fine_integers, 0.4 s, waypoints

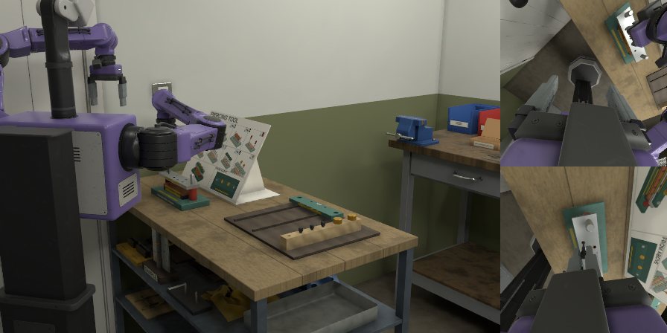R 591 -57 136, 0 0 -100, 73 -68 0, 11. L 461 90 361, 0 0 -100, 0 -100 0, 94. Base. Camera -1212 -800 621, 94 23 -26, 23 -97 -1
59138,-5728,13624,28764,12538,-9,1141,46074,8999,36103,31415,6,-2,9400,0,0,0

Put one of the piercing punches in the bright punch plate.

59044,-5743,11355,28751,12532,123,0,46067,8971,36111,31415,14,3,9400,11,4,1
